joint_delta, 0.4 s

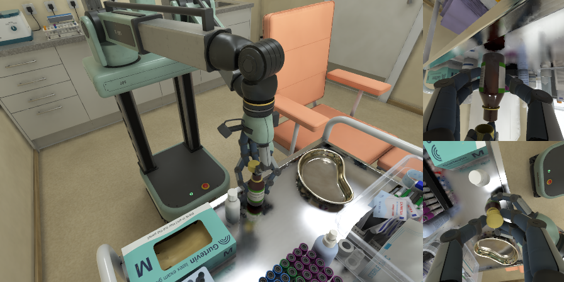R joints -9 91 248 -1 -89 -155, 719 -67 930, 4 -1 -100, -96 27 -4, 18, tips 0 -18 145, 12 19 147, -12 16 146. L joints -11 71 136 56 -30 -160, 722 -58 844, 64 -54 -55, 65 76 0, 35, tips 0 25 145, 12 -27 146, -12 -27 146. Torso joints 650. Camera 988 -336 1312, -67 39 -63, 54 84 -6

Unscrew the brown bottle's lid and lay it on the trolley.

R500500500500500500485t500518492i500484494m500486495 L544511535481448503487t500497500i500502499m500502500
